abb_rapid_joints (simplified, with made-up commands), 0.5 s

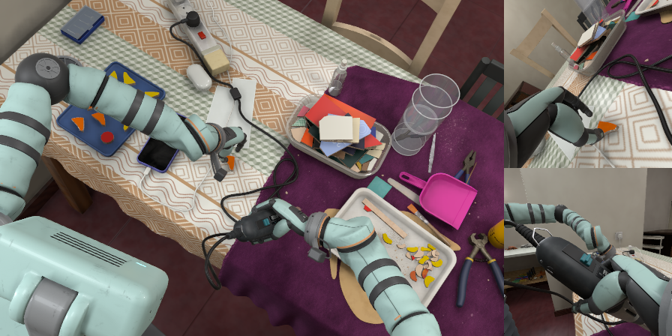R joints 97 58 -99 95 -12 54 116, 446 -23 153, -67 48 -56, 46 87 20, 14, tips 9 14 106, 16 45 102, 4 35 93. L joints 94 56 -96 101 63 -60 98, 593 142 35, 0 0 -100, -99 11 0, 15, tips 13 -20 104, 13 -58 105, 5 -36 62. Torso joints 171. Base. Camera 126 -202 1155, 38 23 -90, 63 -77 7
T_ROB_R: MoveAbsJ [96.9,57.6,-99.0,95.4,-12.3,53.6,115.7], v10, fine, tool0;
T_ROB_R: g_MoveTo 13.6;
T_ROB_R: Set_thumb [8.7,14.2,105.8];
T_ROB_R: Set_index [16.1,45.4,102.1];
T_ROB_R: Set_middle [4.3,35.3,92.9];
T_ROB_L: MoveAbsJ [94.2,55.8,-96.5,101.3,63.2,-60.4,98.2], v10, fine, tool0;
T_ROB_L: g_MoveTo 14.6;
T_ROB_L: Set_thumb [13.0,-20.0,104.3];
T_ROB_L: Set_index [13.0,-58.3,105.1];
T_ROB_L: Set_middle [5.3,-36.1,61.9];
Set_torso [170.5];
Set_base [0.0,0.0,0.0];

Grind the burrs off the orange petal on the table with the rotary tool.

T_ROB_R: MoveAbsJ [97.2,57.7,-99.1,95.5,-12.4,53.5,115.9], v10, fine, tool0;
T_ROB_R: g_MoveTo 0.3;
T_ROB_R: Set_thumb [10.8,30.3,104.9];
T_ROB_R: Set_index [16.8,30.1,94.9];
T_ROB_R: Set_middle [5.1,29.4,87.0];
T_ROB_L: MoveAbsJ [94.0,56.0,-96.5,101.5,63.0,-59.9,97.4], v10, fine, tool0;
T_ROB_L: g_MoveTo 15.9;
T_ROB_L: Set_thumb [13.1,-19.6,104.7];
T_ROB_L: Set_index [12.6,-59.8,105.5];
T_ROB_L: Set_middle [5.3,-36.1,62.9];
Set_base [0.0,-0.1,0.0];
